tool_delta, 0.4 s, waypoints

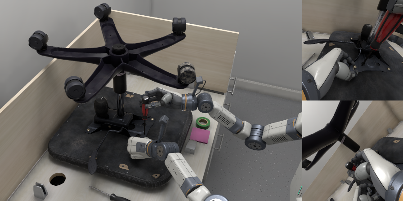R 4 782 944, -81 0 -59, -59 0 81, 16, tips 15 31 124, 20 62 125, 4 62 125, -12 62 121, -28 60 109. L -13 956 916, 5 71 70, 100 0 -8, 9, tips 15 -29 124, 16 -63 125, 6 -43 74, -10 -40 66, -21 -39 60. Camera 1033, 2 63 78, 100 -3 0

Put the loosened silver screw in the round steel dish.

R500500500500500500485t500517495i500490497m500497499r500496498l500500500 L500500501500500500491t500493500i500507500m500500500r500499500l500500500
